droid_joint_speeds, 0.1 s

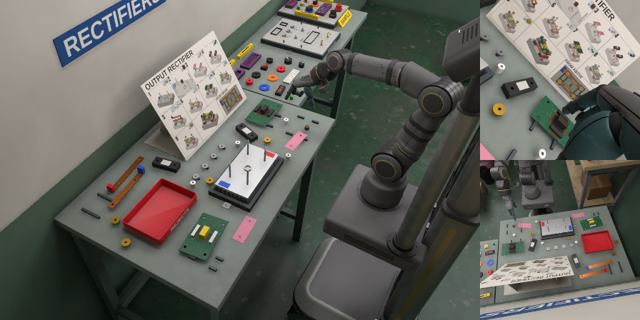R joints 8 -20 -8 122 10 42 -22, 408 -66 176, 0 0 -100, 100 0 0, 61, tips 13 -11 103, 13 89 104, 5 37 63. Torso joints 421. Base. Camera -17 999 1032, 37 -60 -71, -85 -53 0

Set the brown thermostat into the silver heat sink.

[-0.29, 0.27, -0.92, -0.07, 0.65, 0.11, -1.55, 0.38, 0.000, 0.040, -0.010, 0.000, -0.050, -0.020, 0.000, 0.000, 0.000, 0.000, 0.000, 0.000, 0.00]
